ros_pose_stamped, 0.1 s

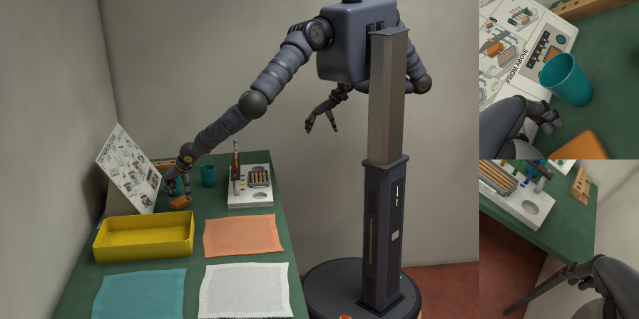R 249 -59 141, 0 0 -100, 71 70 0, 96, tips 15 -12 123, 21 106 124, 4 106 125, -13 107 122, -28 104 102. L 373 621 52, 0 0 -100, -99 -12 0, 73, tips 15 -3 125, 23 -91 126, 6 -90 125, -10 -40 66, -22 -39 60. Base. Camera -1152 1571 906, 71 -59 -38, -66 -75 -7
right_pose: {position: {x: 0.2490, y: -0.0594, z: 0.1406}, orientation: {x: 0.384, y: 0.923, z: 0.000, w: 0.000}}
right_gripper: {position: 0.0960}
right_thumb: {thumb_x: 0.0150, thumb_y: -0.0120, thumb_z: 0.1231}
right_index: {index_x: 0.0211, index_y: 0.1057, index_z: 0.1242}
right_middle: {middle_x: 0.0040, middle_y: 0.1063, middle_z: 0.1253}
right_ring: {ring_x: -0.0125, ring_y: 0.1067, ring_z: 0.1216}
right_little: {little_x: -0.0281, little_y: 0.1044, little_z: 0.1022}
left_pose: {position: {x: 0.3727, y: 0.6213, z: 0.0525}, orientation: {x: -0.747, y: 0.664, z: 0.002, w: 0.000}}
left_gripper: {position: 0.0729}
left_thumb: {thumb_x: 0.0150, thumb_y: -0.0028, thumb_z: 0.1246}
left_index: {index_x: 0.0234, index_y: -0.0909, index_z: 0.1257}
left_middle: {middle_x: 0.0062, middle_y: -0.0904, middle_z: 0.1251}
left_ring: {ring_x: -0.0096, ring_y: -0.0401, ring_z: 0.0658}
left_little: {little_x: -0.0216, little_y: -0.0394, little_z: 0.0598}
base: {forward: 0.0000, left: 0.0000, turn_left: 0.000}

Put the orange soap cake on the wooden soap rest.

right_pose: {position: {x: 0.2490, y: -0.0594, z: 0.1408}, orientation: {x: 0.384, y: 0.923, z: 0.000, w: 0.000}}
left_pose: {position: {x: 0.3727, y: 0.6214, z: 0.0443}, orientation: {x: -0.747, y: 0.664, z: 0.002, w: 0.000}}
left_gripper: {position: 0.0674}
left_thumb: {thumb_x: 0.0150, thumb_y: -0.0063, thumb_z: 0.1246}
left_index: {index_x: 0.0234, index_y: -0.0884, index_z: 0.1257}
left_middle: {middle_x: 0.0062, middle_y: -0.0869, middle_z: 0.1251}
left_ring: {ring_x: -0.0096, ring_y: -0.0400, ring_z: 0.0658}
left_little: {little_x: -0.0214, little_y: -0.0394, little_z: 0.0599}
base: {forward: 0.0001, left: 0.0000, turn_left: 0.000}
